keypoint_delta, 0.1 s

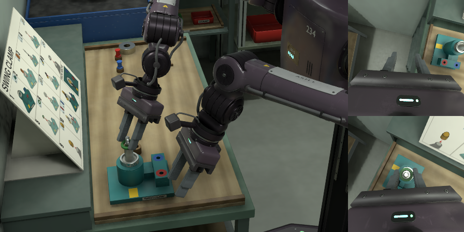R -140 860 1098, -37 87 -32, -66 0 76, 34. L -18 822 901, -45 88 -13, -29 0 96, 46. Base. Camera 1010, -2 58 81, 100 3 0

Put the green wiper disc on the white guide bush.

R501510501476500524521500472 L500500500 B500500500
